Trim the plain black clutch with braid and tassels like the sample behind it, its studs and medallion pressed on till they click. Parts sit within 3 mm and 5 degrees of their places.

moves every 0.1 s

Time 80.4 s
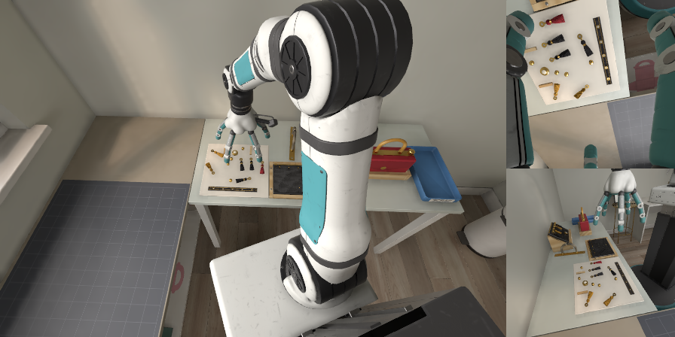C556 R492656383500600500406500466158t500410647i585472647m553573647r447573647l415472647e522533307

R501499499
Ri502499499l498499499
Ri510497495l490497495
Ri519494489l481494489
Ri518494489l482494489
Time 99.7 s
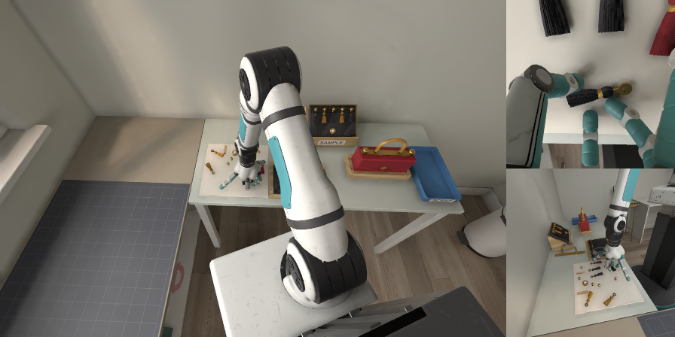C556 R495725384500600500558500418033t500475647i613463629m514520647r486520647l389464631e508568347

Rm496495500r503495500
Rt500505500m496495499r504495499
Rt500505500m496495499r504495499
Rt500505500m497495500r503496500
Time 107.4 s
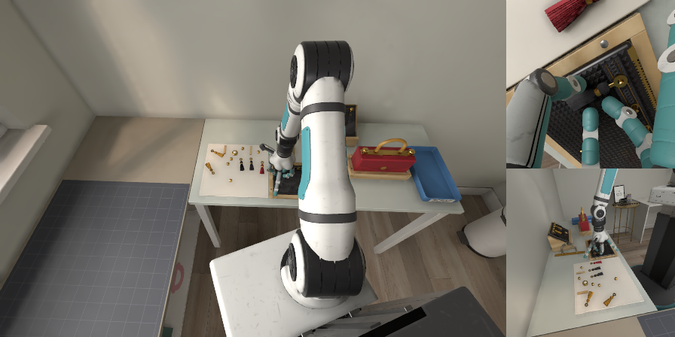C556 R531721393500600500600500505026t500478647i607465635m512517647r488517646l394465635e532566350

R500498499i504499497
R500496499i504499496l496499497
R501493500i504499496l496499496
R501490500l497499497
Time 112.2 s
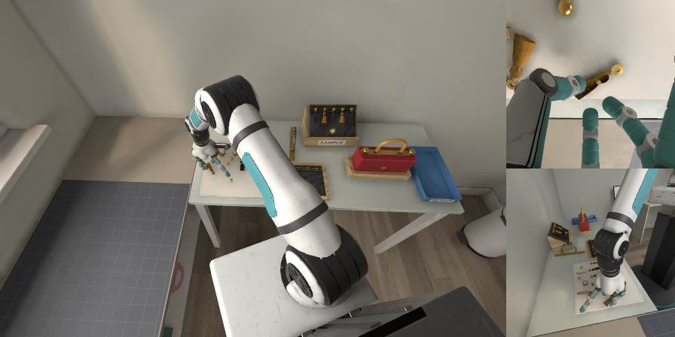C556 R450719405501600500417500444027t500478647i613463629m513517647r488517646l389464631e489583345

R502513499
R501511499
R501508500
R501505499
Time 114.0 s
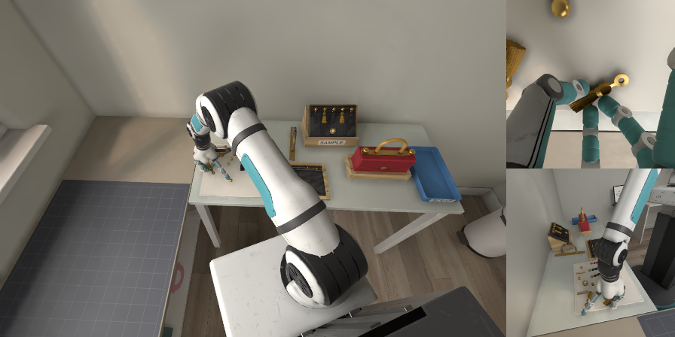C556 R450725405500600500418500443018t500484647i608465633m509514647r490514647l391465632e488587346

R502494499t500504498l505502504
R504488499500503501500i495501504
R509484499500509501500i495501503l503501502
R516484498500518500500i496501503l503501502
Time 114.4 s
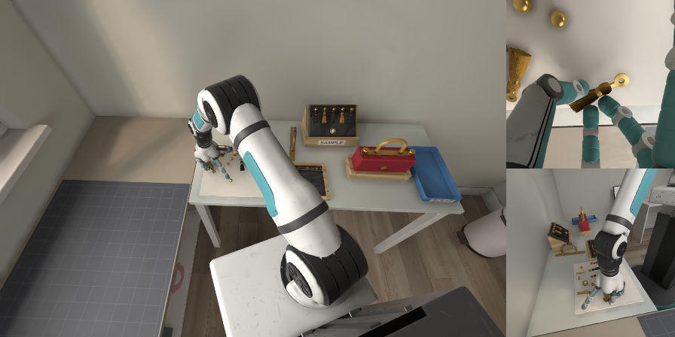C556 R453720405500600500413500452018t500484647i603466637m509514647r490514647l395466636e490583346

R522486497500526500500
R528488496500532500500
R533490495500538500500
R536492495500541500500
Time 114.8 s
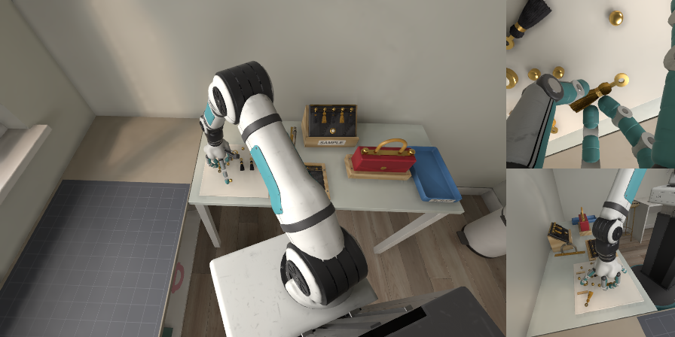C556 R465715403500600500400500502018t500484647i602467638m509514647r490514647l397467637e496575345

R537493495500543500500
R537493495500543499500m500497498r501497498l501500501
R538494495499543499500
R538495495499544500500
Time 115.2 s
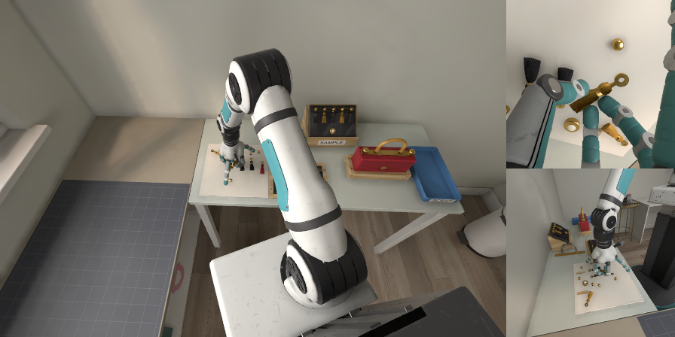C556 R482713401500600500422500562018t500484647i602467638m510513646r490514647l398467638e504569345

R537495495500544500500
R537496494500544500500
R538496494500544500500
R538497495500543500500
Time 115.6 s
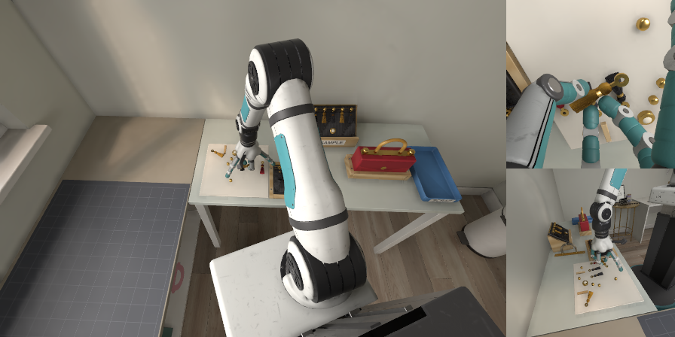C556 R497712398500600500478500597018t500484647i602467638m510513646r490514647l398467638e512564345

R537497495500543499500
R537498495500543499500
R537498495500543500500
R538498494500544500500
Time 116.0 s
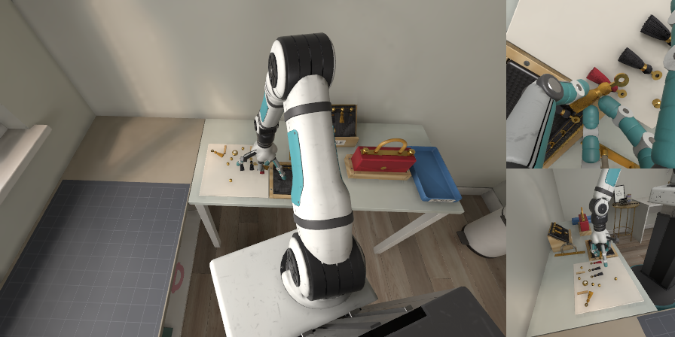C556 R514711396500600500542500591018t500484647i602467638m510513646r490514647l398467638e521561345

R538498494500544500500
R537498495500543499500
R536499495500542499500
R533500495500540500500m500498500r500497500
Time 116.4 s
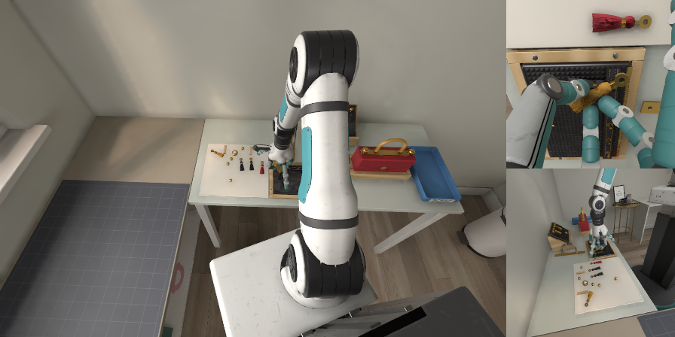C556 R529711394500600500588500547018t500484647i602467638m510513646r490514647l398467638e530559344

R530501495500536500500
R525501496500529499500
R520502497500523499500
R514502497500517500500
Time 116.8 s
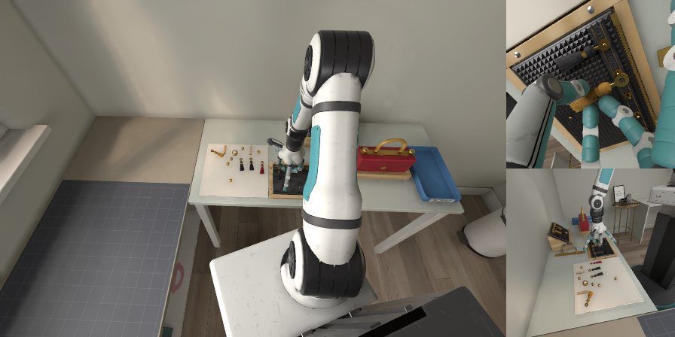C556 R539712393500600500600500506018t500484647i602467638m510514647r490514648l398467638e536559344

R509502498500510500500
R505501498501505500500
hold
hold
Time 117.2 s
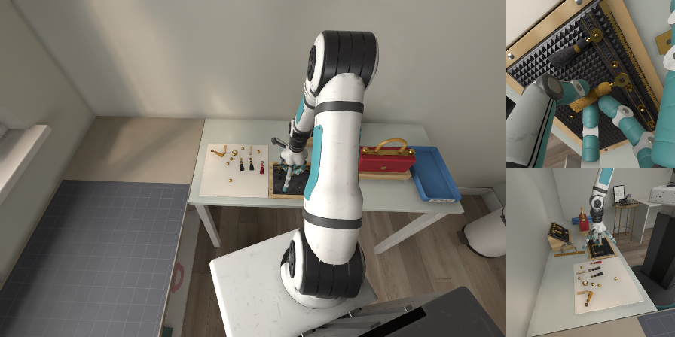C556 R541712392500600500600500499018t500484647i602467638m510514647r490514648l398467638e538560344

R500499500500500500500
hold
R500501499r500496498
R500504499
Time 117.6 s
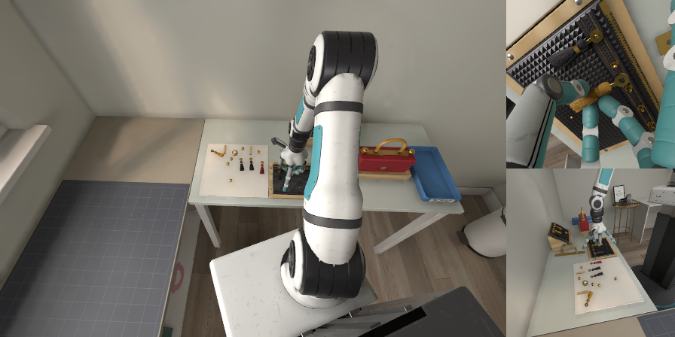C556 R541713392500600500600500499018t500484647i602467638m510513647r490514647l398467638e538560345

R500507499
R500511499500499500500
R500512499
R501512499
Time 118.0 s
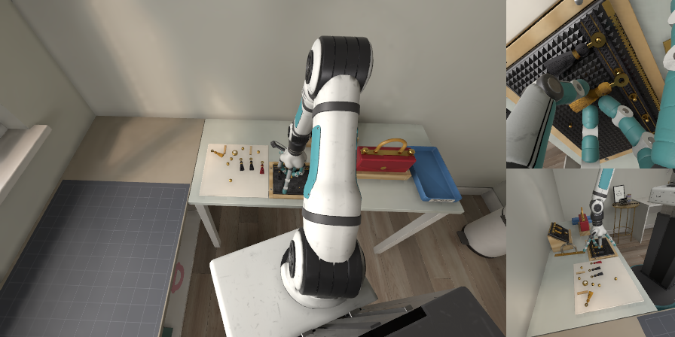C556 R541718392500600500600500500018t500484647i602467638m510513647r490514647l398467638e538563347

R501510500
R500508499
R500505499
R500503499
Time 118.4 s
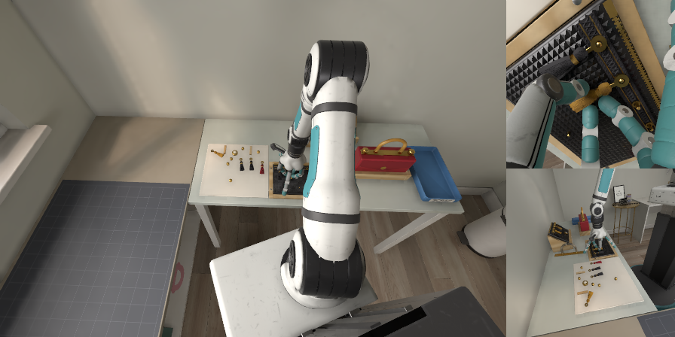C556 R541721392500600500600500500018t500484647i602467638m510513647r490514647l398467638e538566349

hold
hold
hold
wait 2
R500500499
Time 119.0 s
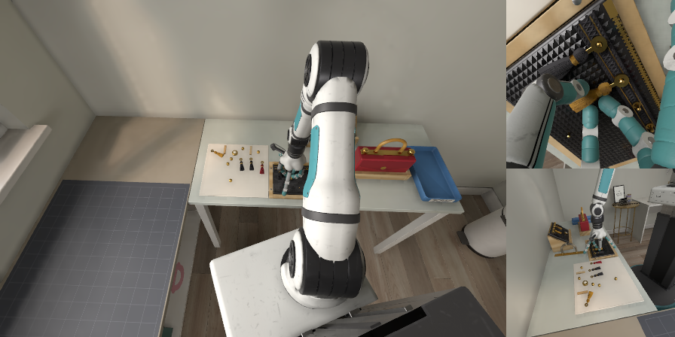C556 R541722392500600500600500500018t500484647i602467638m510513647r490514647l398467638e538566349

hold
hold
hold
Rt500503499m500499500r500499500
R500499499t500501500m500499500r500499500
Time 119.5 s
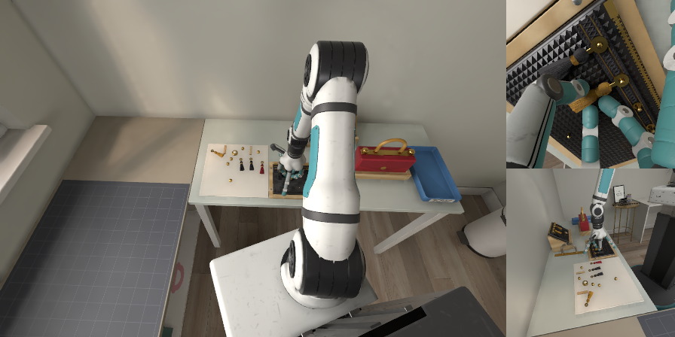C556 R541722392500600500600500500018t500484647i602467638m510514647r490514647l398467638e538567350

Rt500499500m500501500r500501500
Rm501501500r499501500
Rt500499500
Rt500498500m501501500r498501500
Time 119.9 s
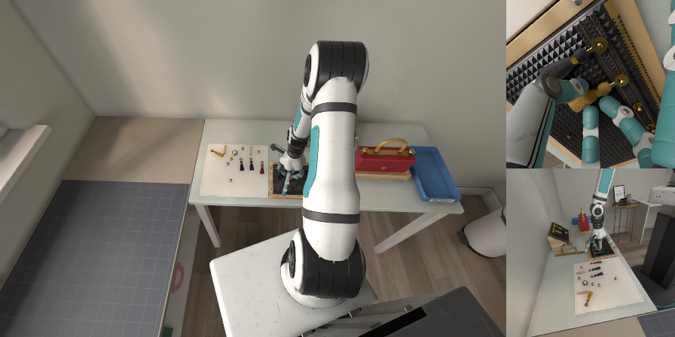C556 R541722392500600500600500500021t500482647i602467638m511515647r489515647l398467638e538566349

Rt500496500m503503500r497503500
Ri501500499m502503500l499500499
Ri506498496r499502499l494498495
Rt500499499i508498494l492497493
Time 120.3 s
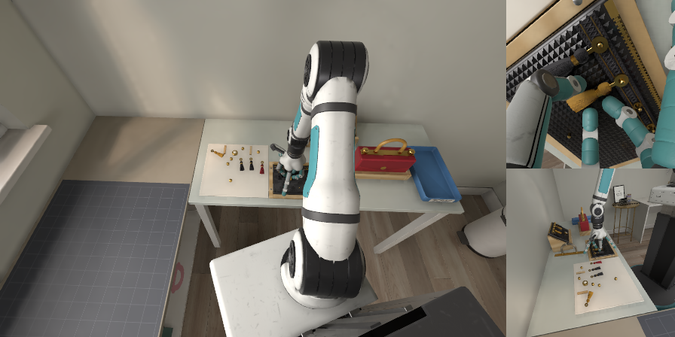C556 R541722392500600500600500500028t500479647i603466637m513517647r487518647l397466637e538566349

R500497500i508498493l492497493
R500495500i505498495l494498495
R500493499i504499497m500500499
R501491498
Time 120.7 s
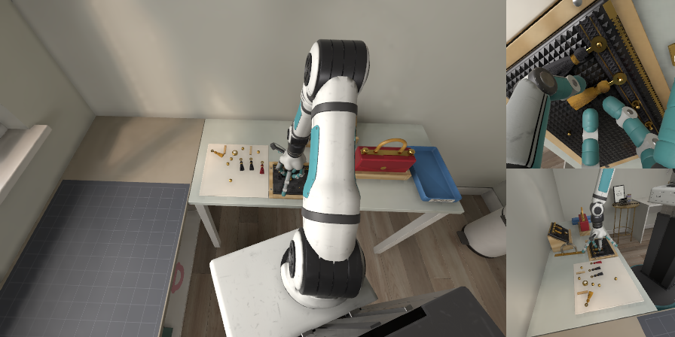C556 R541720392500600500600500500028t500478646i611464630m513518647r487518646l388463630e538565349

R496486501
R488480504500499500500
R474480508500497500500
R460485513500496500500
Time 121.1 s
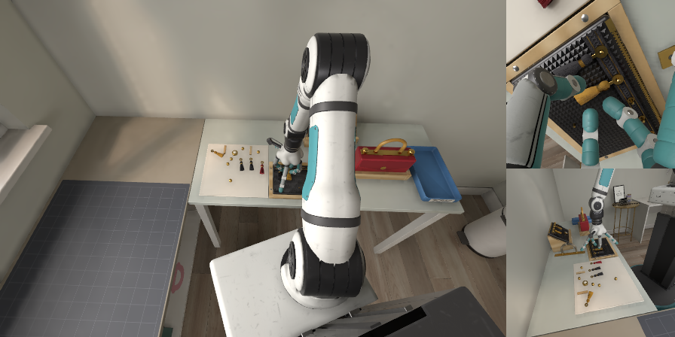C556 R535713395500600500600500502028t500478646i613464630m513518646r487518646l388463630e534561346

R451492517500496500500
R448497518500496500500
R451500516500496500500
R457502514500496501500
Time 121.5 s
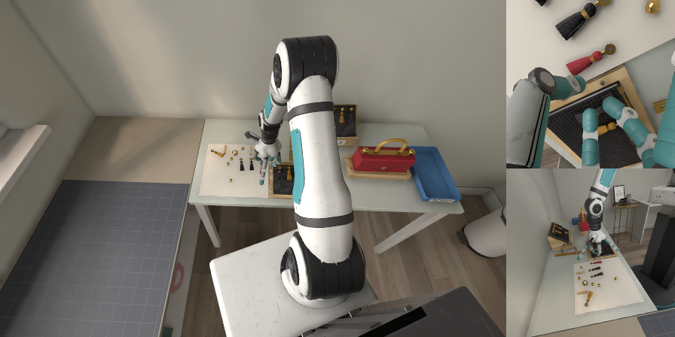C556 R513711402501600500600499508028t500478646i612464630m513518646r487518646l388463630e522563347

R464503512500497501500
R472504509500498501500
R481504507500498501500
R490504504
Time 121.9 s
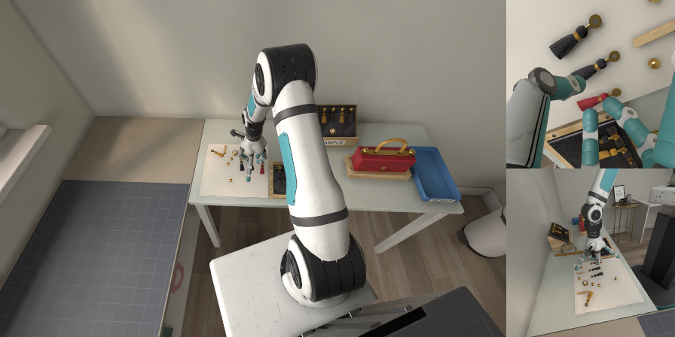C556 R500713407500600499599500512028t500478646i612464630m513518646r487518646l388463630e515568348

R496503501
R499501500501500500500
hold
R501499499
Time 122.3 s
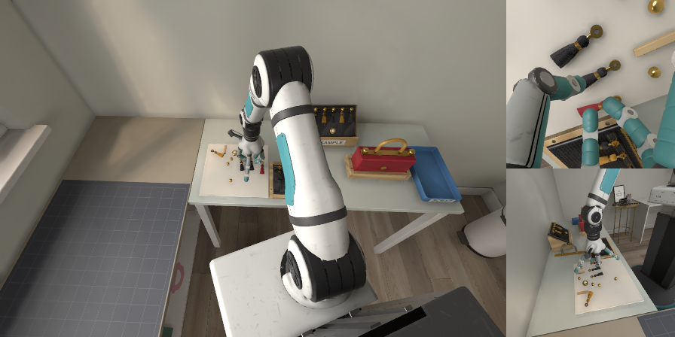C556 R499714407500600500599500513028t500478646i612464630m513518646r487518646l388463630e514569349

hold
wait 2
R502499500
hold
hold
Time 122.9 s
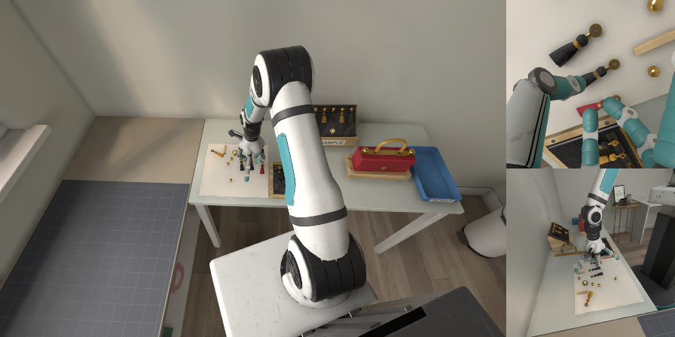C556 R499714407500600500599500513028t500478646i612464630m513518646r487518646l388463630e514569349

hold
R501502499
R501506499
R500511500500501500500
R500514500
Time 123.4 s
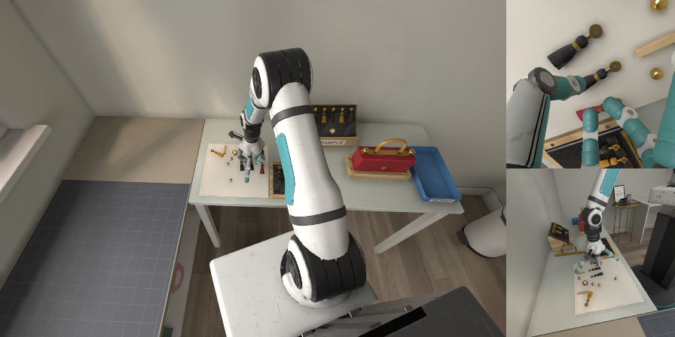C556 R499717408500600500599500512028t500478646i612464630m513518646r487518646l388463630e514571350

R501515499500501500500
R501513500
R501511499
R501508499
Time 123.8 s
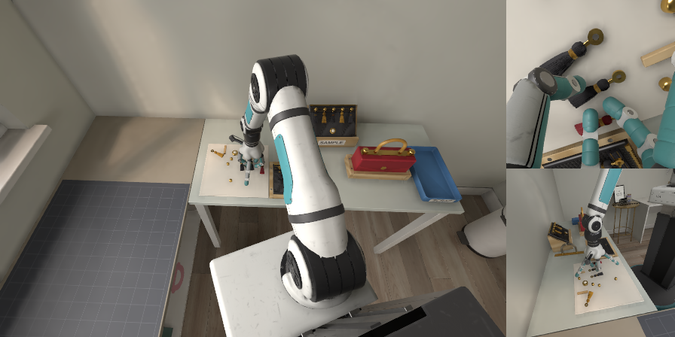C556 R499723407500600500599500511028t500478646i612464630m513518646r487518646l388463630e514576352

R501505499
R501502500
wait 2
Rt500501500m499499500r501499500
Rt500504500m497497500r503497500
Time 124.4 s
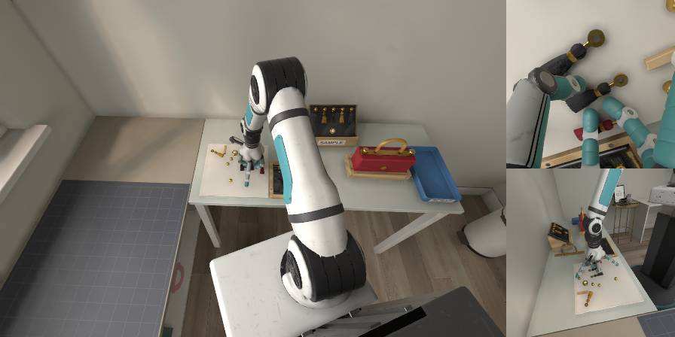C556 R499725407500600500599500511028t500478646i612464630m513517646r487518646l388463630e513577353

hold
Rt500505500m497496500r503496500
Rt500505500m498496500r503496500
Rt500505500m498496500r503496500
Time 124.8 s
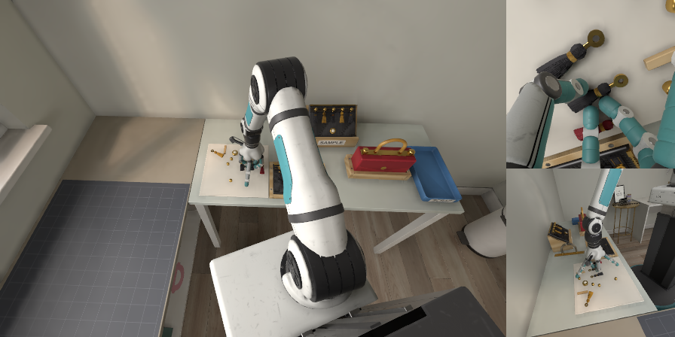C556 R499725408500600500599500511019t500483647i612464630m510514647r490515647l388463630e513577353

Rt500499500m499498500r500499500
Rt500504498i498500501m498498498r502497498l501501501
Ri496501503l504502504
R500497499t500505498i494502505m498497498r502496498l506502505
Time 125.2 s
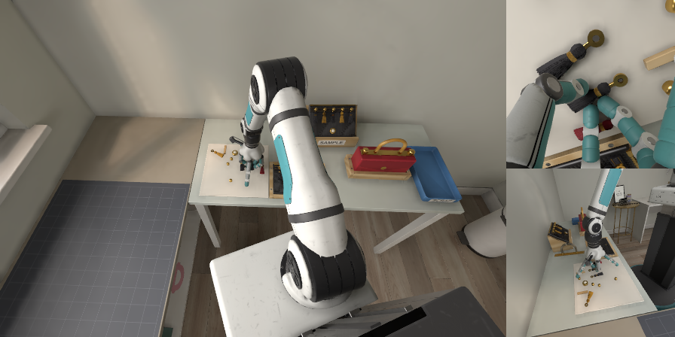C556 R499725407500600500599500511017t500483647i610464632m509513646r491514647l390464631e513577353

R501492499t500505498l506502505
R506485498i496501504
R513480496500501500500i495502504m499497499l504501503
R524479492500502500500
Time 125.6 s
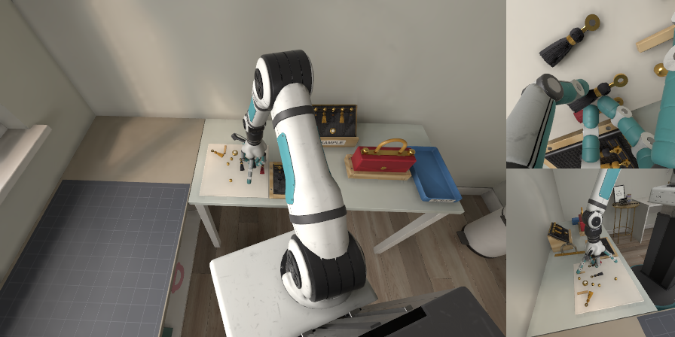C556 R503718406500600500599500510017t500483647i604466637m509513647r491514647l395466636e515572351

R536482489500502500500i499500501l504501502
R547485486500503500500i499500501
R554488485500504500500
R557491483499504500500i501500499
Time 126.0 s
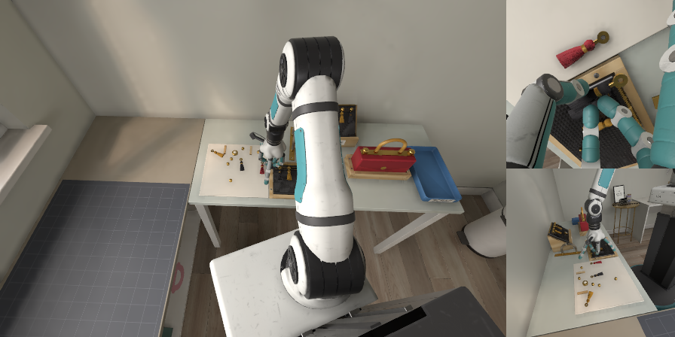C556 R524712400500600500600500505017t500483647i603467638m509513647r491514647l399467638e526564347

R557493483499503500500
R551496485500503500500
R544498487500503500500i499500500
R535500489500502499500
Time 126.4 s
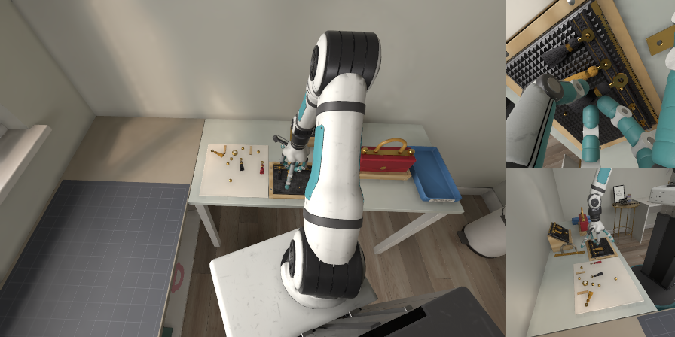C556 R545711394499600500600501501017t500483647i604466637m509513647r491514647l399467638e539560344

R527502492500502499500i497501502l500500501
R517503494
R509503496
R504502498
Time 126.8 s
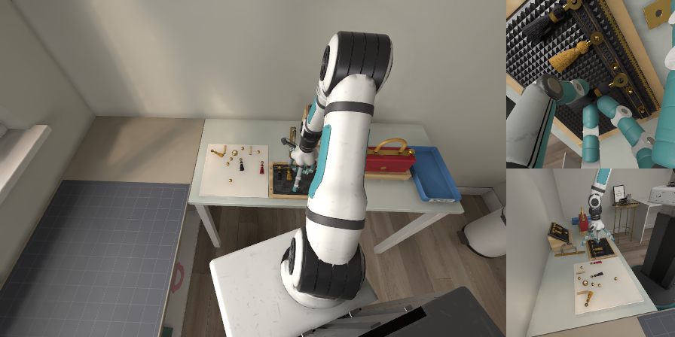C556 R551713392500600500600500499017t500483647i602467638m509513647r491514647l398467638e544560344

hold
hold
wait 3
R499499499
hold
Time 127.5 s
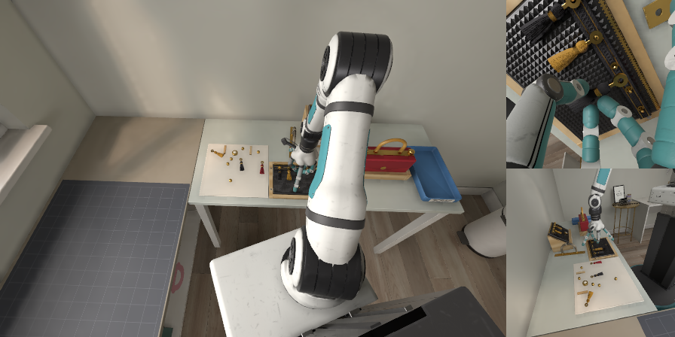C556 R551713392500600500600500499017t500483647i601467638m509513647r491514647l399467639e544560344

hold
hold
R500502499
R500505499
R501509500
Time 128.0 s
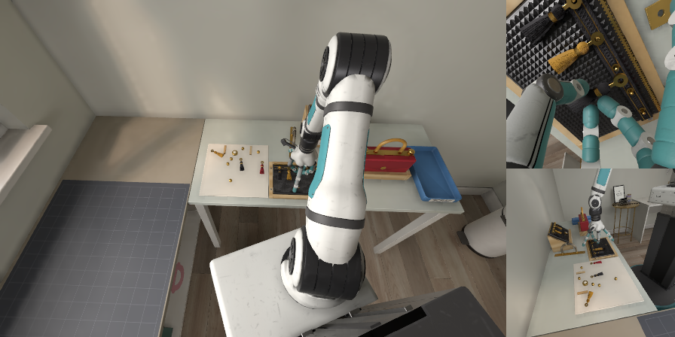C556 R551714392500600500600500499017t500483647i601467638m509513647r491514647l399467639e544561345

R501512500500499500500
R501513499
R500510499
R500508499m500497499r500496499
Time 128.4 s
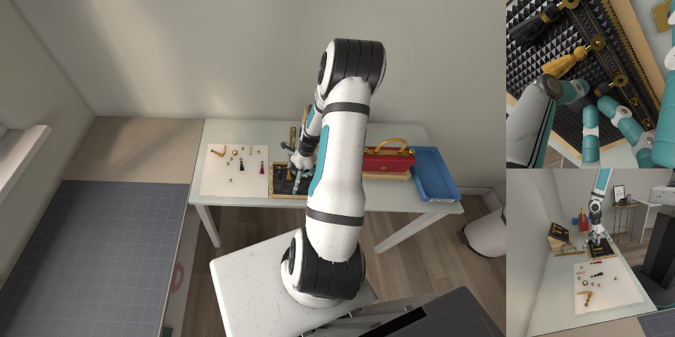C556 R551719392500600500600500500017t500483647i601467638m509513647r491514647l399467639e544565348

R500506499
R500504499
R500502499
hold
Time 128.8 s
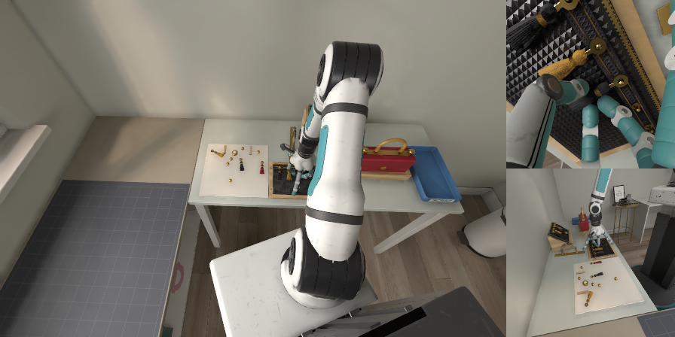C556 R551722392500600500600500500017t500483647i601467638m509513647r490513647l399467639e544567349

hold
hold
Rt500503499m500498500r501498499
Rt500501500m500499500r500499500
Rt500499500m500501500r500501500
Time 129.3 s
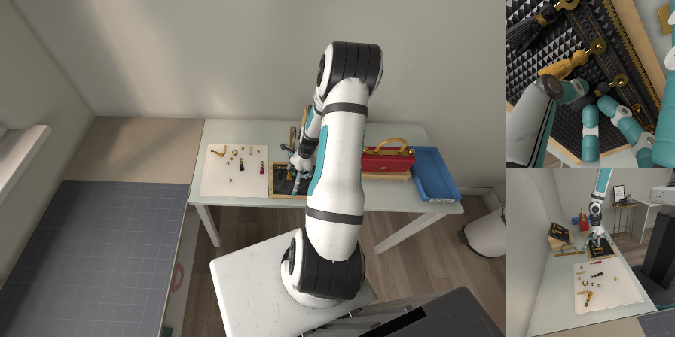C556 R551722392500600500600500500017t500483648i601467638m509513647r490514647l399467639e544567349

Rm501501500r499501500
Rt500499500
Rt500499500m501501500r498501500
Rt500498500m502502500r498502500
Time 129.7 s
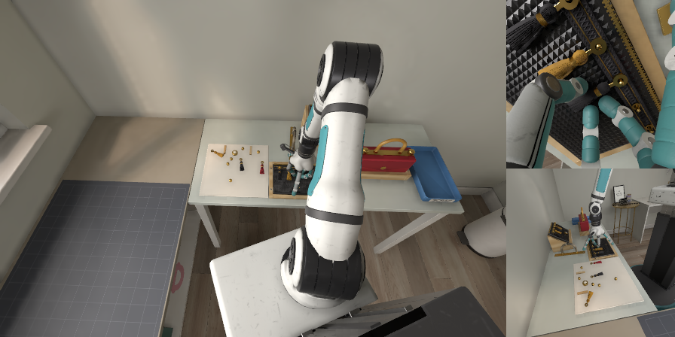C556 R551722392500600500600500500020t500481648i601467638m510514647r489515647l399467639e544567349

Ri501500500l499500499
Rt500499499i506498496l494498496
Ri508497494l492497493
R500498499i507498494r500500499l491497493
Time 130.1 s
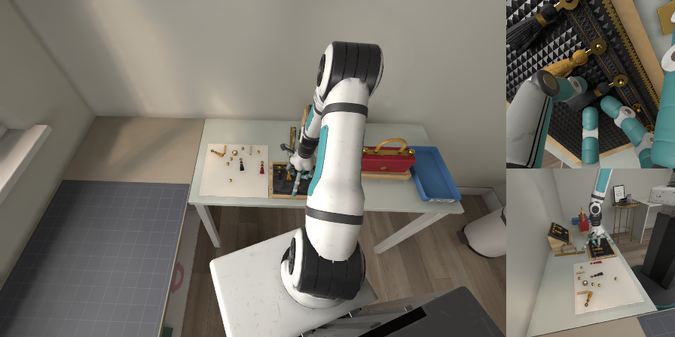C556 R551722392500600500600500500024t500480647i608465634m512516647r488516647l393465634e544567349

R500496499i505498496
R500493499i504499496l496499496
R500490499
R495486501500498500500l499500499
